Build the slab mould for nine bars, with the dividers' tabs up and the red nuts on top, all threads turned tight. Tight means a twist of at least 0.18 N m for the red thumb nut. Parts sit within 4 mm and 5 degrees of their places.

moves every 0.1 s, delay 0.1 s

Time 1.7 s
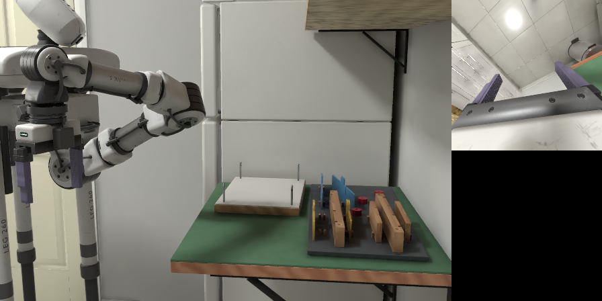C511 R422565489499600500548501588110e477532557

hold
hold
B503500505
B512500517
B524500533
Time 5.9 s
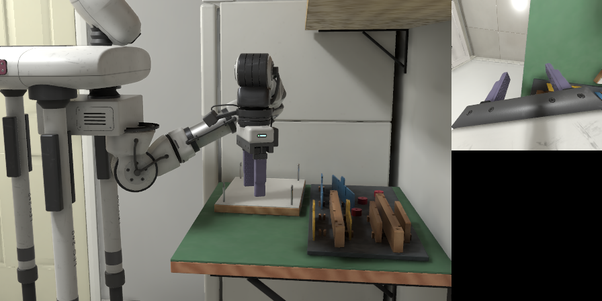C511 R519571514499600499469501595060e523537605

R541511539500469499500
R540511539500469499500
R540510539500470500500
R540510539500470500500
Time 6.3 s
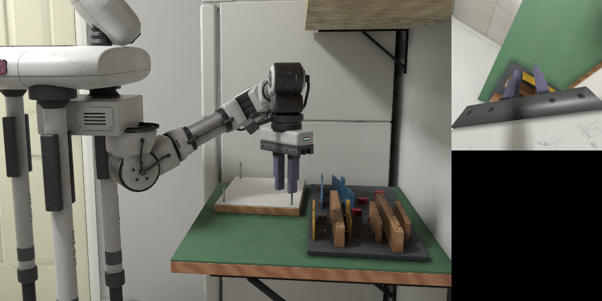C511 R534575529500600499434501575027e520538617

R540511539500469500500
R540511539501470500500
R540511539501473500500
R538512537500477499500
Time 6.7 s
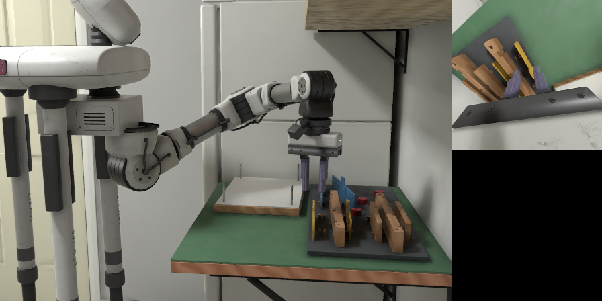C511 R554580548499600499405500532027e514540629

R530512529500486499500
R520511520500494500500
R510507510
R503503503
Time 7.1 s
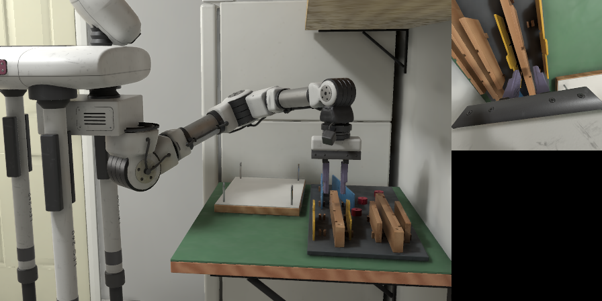C511 R566585560500600499401500514027e513543632

hold
hold
R500508498
R499517497501500499500
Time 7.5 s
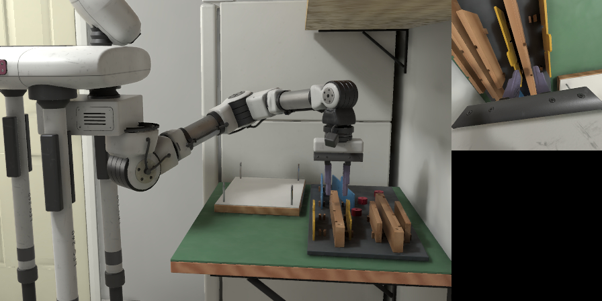C511 R566586560500600499401500515027e513543632

R499522498
R499522499
R500517500
R500512500
